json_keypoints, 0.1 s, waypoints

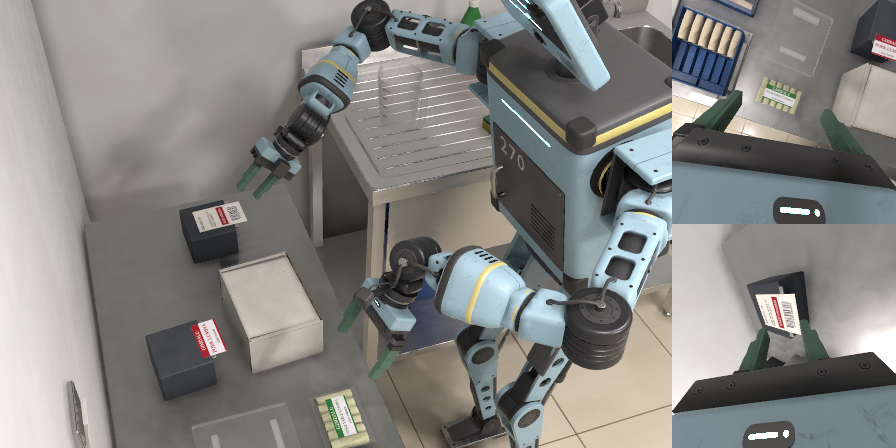R 577 -378 133, 70 -1 -71, -71 1 -70, 43. L 556 213 204, 49 4 -87, 7 -100 -1, 110. Base. Camera 952 1049 1329, -29 -69 -67, -92 38 0
{"right": {"points": [492.4, -377.4, 217.9, 599.4, -378.6, 154.9, 554.5, -377.9, 110.4]}, "left": {"points": [497.2, 208.7, 308.6, 560.5, 148.8, 203.7, 551.6, 278.0, 204.5]}, "base": [0.0, 0.0, 0.000]}

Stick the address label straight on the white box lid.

{"right": {"points": [499.4, -374.2, 201.2, 606.3, -375.7, 138.0, 561.3, -374.9, 93.6]}, "left": {"points": [496.6, 208.7, 308.2, 560.3, 148.7, 203.6, 551.8, 278.0, 204.5]}, "base": [0.4, 0.0, 0.000]}
